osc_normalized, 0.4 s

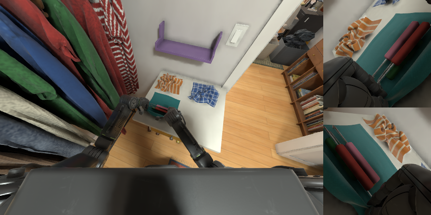R 460 -35 861, 1 0 -100, 99 -14 1, 0, tips 13 29 105, 16 41 105, 3 39 106, -11 38 103, -24 40 92. L 522 126 861, 0 0 -100, -81 59 0, 0, tips 12 -33 106, 17 -43 106, 4 -42 106, -10 -38 103, -23 -39 92. Base. Head 0 57. Camera 122 28 1497, 54 -2 -84, 0 -100 2

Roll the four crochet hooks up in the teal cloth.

[0.086, -0.041, 0.051, -0.004, 0.034, 0.001, 1.00, 0.000, 0.000, 0.000, 0.000, 0.000, 0.000, 0.000, 0.000, 0.000, 0.000, 0.000, 0.000, 0.000, 0.000, 0.000, 0.097, -0.028, 0.051, 0.030, 0.036, 0.000, 1.00, 0.000, 0.000, 0.000, 0.000, 0.000, 0.000, 0.000, 0.000, 0.000, 0.000, 0.000, 0.000, 0.000, 0.000, 0.000, 0.000, 0.000, 0.000, 0.000, 0.000]
